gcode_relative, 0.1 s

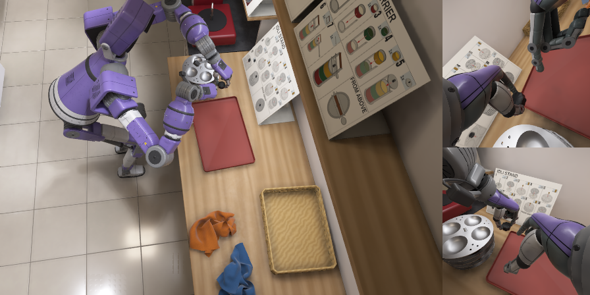R 471 -196 193, -2 40 -91, 100 5 0, 52, tips 14 1 125, 15 92 126, 6 44 74, -10 40 66. L 567 -130 144, 1 -1 -100, -76 65 -1, 16, tips 15 -25 124, 15 -67 125, 6 -44 64, -10 -42 57. Base. Camera 245 -1101 1551, 16 41 -90, 97 -22 7

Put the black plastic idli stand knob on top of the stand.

T1 G91 G1 X0.0 Y0.0 Z0.0 A0.0 B0.0 C0.0 S51.6
T2 G91 G1 X-11.3 Y16.6 Z8.4 A0.1 B-0.1 C3.5 S0.5
